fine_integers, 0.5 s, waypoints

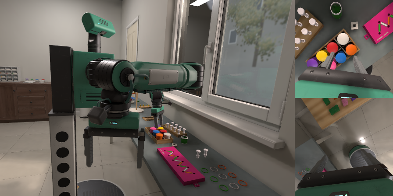R 79 -683 262, 1 0 -100, -95 32 -1, 110. L 473 -77 110, 12 -14 -98, -75 -66 0, 62. Base. Camera 21 -1050 494, 34 92 -19, 94 -33 6
7903,-68310,26242,-18326,25490,-114,11000,47303,-7653,11011,27787,-12567,2666,6193,0,0,0

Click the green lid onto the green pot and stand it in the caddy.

7915,-68213,26315,-18334,25499,-137,11000,53115,10305,18673,25401,-17267,1595,6193,4,8,-3
